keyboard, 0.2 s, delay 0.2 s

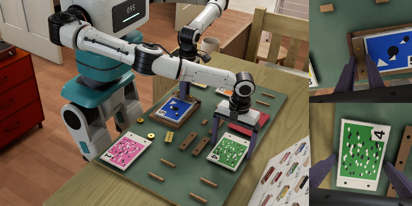R 279 812 874, 0 100 0, -84 0 55, 119. L 134 782 1153, 0 100 1, -55 1 -84, 23. Base. Camera 844, 1 58 81, 100 -1 0

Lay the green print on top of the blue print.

R> x17 L> f1 x10
